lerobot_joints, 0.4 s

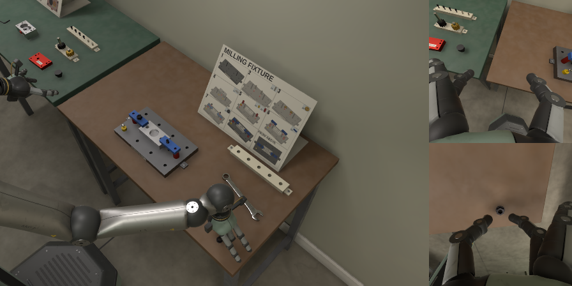R joints 26 17 34 65 -22 -94 77, 540 -551 54, 2 -1 -100, -4 -100 1, 29, tips 0 -24 145, 23 100 132, 0 22 147, -23 100 131. L joints 10 62 -71 135 62 -63 122, 453 285 174, 76 15 -64, 20 -98 1, 97, tips 0 58 145, 23 -99 133, 0 -56 147, -23 -102 129. Torso joints 935. Base. Camera 198 -859 1158, 42 41 -81, 70 -71 0
{"right_j1.pos": 25.7, "right_j2.pos": 17.0, "right_j3.pos": 34.2, "right_j4.pos": 64.7, "right_j5.pos": -22.2, "right_j6.pos": -94.1, "right_j7.pos": 76.8, "right_grip.pos": 23, "right_thumb_x.pos": 0.0, "right_thumb_y.pos": -23.9, "right_thumb_z.pos": 144.9, "right_index_x.pos": 23.0, "right_index_y.pos": 99.9, "right_index_z.pos": 131.6, "right_middle_x.pos": 0.0, "right_middle_y.pos": 22.4, "right_middle_z.pos": 146.7, "right_ring_x.pos": -23.0, "right_ring_y.pos": 100.1, "right_ring_z.pos": 131.4, "left_j1.pos": 10.1, "left_j2.pos": 62.0, "left_j3.pos": -70.7, "left_j4.pos": 135.0, "left_j5.pos": 62.4, "left_j6.pos": -63.4, "left_j7.pos": 122.0, "left_grip.pos": 77, "left_thumb_x.pos": 0.0, "left_thumb_y.pos": 58.3, "left_thumb_z.pos": 144.8, "left_index_x.pos": 23.0, "left_index_y.pos": -98.8, "left_index_z.pos": 132.5, "left_middle_x.pos": 0.0, "left_middle_y.pos": -56.0, "left_middle_z.pos": 146.7, "left_ring_x.pos": -23.0, "left_ring_y.pos": -102.2, "left_ring_z.pos": 129.4, "t1.pos": 935.3, "forward.pos": 0.0, "left.pos": 0.0, "turn_left.pos": 0.0}

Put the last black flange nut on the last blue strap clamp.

{"right_j1.pos": 26.7, "right_j2.pos": 18.0, "right_j3.pos": 33.2, "right_j4.pos": 61.6, "right_j5.pos": -21.5, "right_j6.pos": -93.6, "right_j7.pos": 76.8, "right_grip.pos": 23, "right_thumb_x.pos": 0.0, "right_thumb_y.pos": -24.6, "right_thumb_z.pos": 144.5, "right_index_x.pos": 23.0, "right_index_y.pos": 103.4, "right_index_z.pos": 128.1, "right_middle_x.pos": 0.0, "right_middle_y.pos": 22.5, "right_middle_z.pos": 146.6, "right_ring_x.pos": -23.0, "right_ring_y.pos": 102.9, "right_ring_z.pos": 128.7, "left_j1.pos": 10.1, "left_j2.pos": 62.0, "left_j3.pos": -70.7, "left_j4.pos": 135.0, "left_j5.pos": 62.4, "left_j6.pos": -63.4, "left_j7.pos": 121.9, "left_grip.pos": 77, "left_thumb_x.pos": 0.0, "left_thumb_y.pos": 58.1, "left_thumb_z.pos": 145.0, "left_index_x.pos": 23.0, "left_index_y.pos": -102.7, "left_index_z.pos": 128.8, "left_middle_x.pos": 0.0, "left_middle_y.pos": -56.4, "left_middle_z.pos": 146.7, "left_ring_x.pos": -23.0, "left_ring_y.pos": -101.7, "left_ring_z.pos": 129.7, "t1.pos": 935.3, "forward.pos": 0.0, "left.pos": -0.1, "turn_left.pos": 0.0}
